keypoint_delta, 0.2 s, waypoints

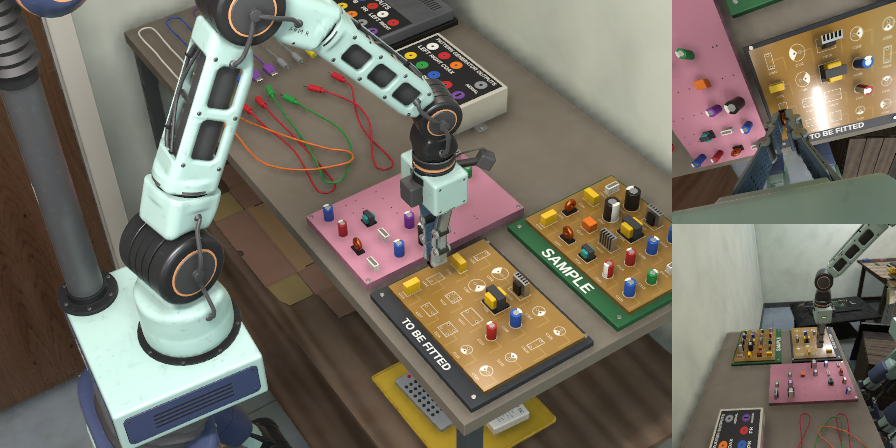R 63 1245 1258, -1 100 0, 50 0 -87, 8. Camera 1312, -5 68 73, 100 7 0

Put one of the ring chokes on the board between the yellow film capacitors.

R499515500505500493498500507
